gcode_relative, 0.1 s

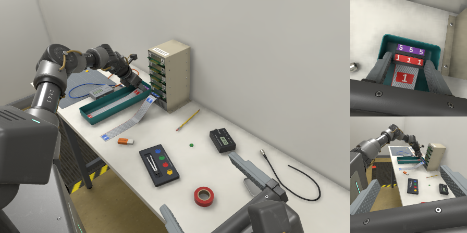R 314 -61 435, 5 98 -20, 94 2 35, 110. L 546 796 36, 53 13 -84, 24 -97 0, 59. Base. Camera 175 -240 748, 36 68 -64, 88 -48 -1

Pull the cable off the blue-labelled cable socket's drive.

T2 G91 G1 X-1.0 Y-0.1 Z1.9 A0.0 B0.0 C0.0 S69.5
